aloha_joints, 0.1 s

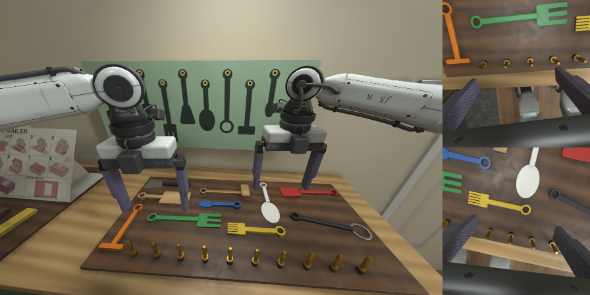R joints 113 35 -95 90 -71 98 -125, 479 -171 213, 0 0 -100, 0 -100 0, 128. L joints 115 38 -92 104 112 -98 67, 413 151 213, 0 0 -100, 0 -100 0, 128. Torso joints 312. Base. Head -1 27. Camera 162 -1 491, 89 -1 -45, -1 -100 0
[2.003, 0.668, -1.607, 1.823, 1.960, -1.708, 1.177, 1.00, 1.981, 0.612, -1.661, 1.564, -1.236, 1.717, -2.178, 1.00, 0.312, 0.000, 0.000, 0.000, -0.012, 0.471]

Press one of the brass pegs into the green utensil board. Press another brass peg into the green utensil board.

[2.003, 0.672, -1.607, 1.827, 1.960, -1.707, 1.177, 1.00, 1.982, 0.609, -1.661, 1.563, -1.235, 1.719, -2.176, 1.00, 0.312, 0.000, 0.000, -0.078, -0.012, 0.471]
